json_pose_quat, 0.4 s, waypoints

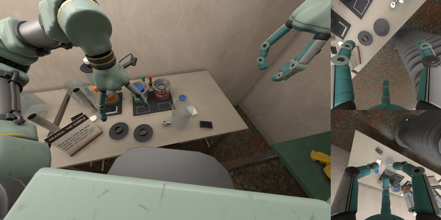R 379 -253 1355, 0 0 -100, -26 97 0, 38, tips 0 -27 147, 24 13 147, -23 14 147. L 337 183 1222, 0 0 -100, 0 -100 0, 142, tips 0 82 147, 71 -41 147, -71 -41 147. Base. Camera 99 7 1525, 58 6 -81, 10 -100 0
{"right": {"position": [0.379, -0.253, 1.355], "rotation": [0.002, -0.129, 0.992, 0.001], "gripper": 0.038, "thumb": [0.000, -0.027, 0.147], "index": [0.024, 0.013, 0.147], "middle": [-0.023, 0.014, 0.147]}, "left": {"position": [0.337, 0.183, 1.222], "rotation": [0.000, 1.000, 0.000, -0.001], "gripper": 0.142, "thumb": [0.000, 0.082, 0.147], "index": [0.071, -0.041, 0.147], "middle": [-0.071, -0.041, 0.147]}, "base": [0.000, 0.000, 0.000]}

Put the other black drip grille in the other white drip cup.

{"right": {"index": [0.023, 0.013, 0.147], "middle": [-0.023, 0.013, 0.146]}, "left": {"position": [0.338, 0.183, 1.222]}, "base": [0.016, 0.015, -0.252]}
